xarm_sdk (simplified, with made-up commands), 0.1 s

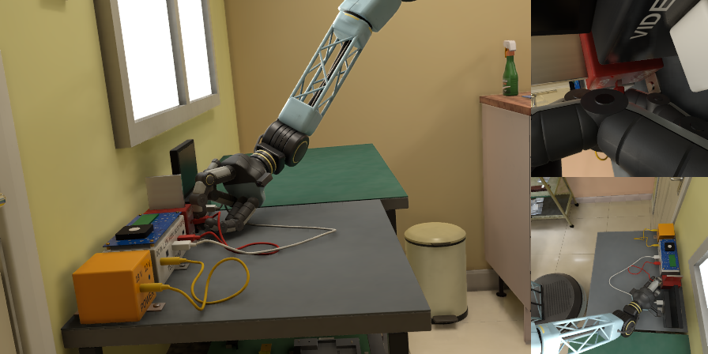R 895 -280 845, 79 50 -37, -34 -16 -93, 2, tips 0 -13 163, 30 -54 61, 0 12 172, -30 3 174. Camera 1006 782 1126, -22 -96 -20, -97 24 -10
arm.set_servo_cartesian([895.1, -279.6, 845.3, -111.8, 2.5, -58.8])
arm.set_gripper_position(12)
arm.move_thumb(0.0, -13.0, 163.3)
arm.move_index(30.3, -54.1, 60.6)
arm.move_middle(0.0, 12.5, 172.4)
arm.move_ring(-30.3, 3.4, 173.9)

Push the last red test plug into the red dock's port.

arm.set_servo_cartesian([901.3, -279.3, 843.0, -110.5, 2.6, -58.9])
arm.set_gripper_position(0)
arm.move_thumb(0.0, -4.7, 159.3)
arm.move_index(30.3, -53.0, 60.4)
arm.move_middle(0.0, -0.3, 167.1)
arm.move_ring(-30.3, 2.7, 172.3)
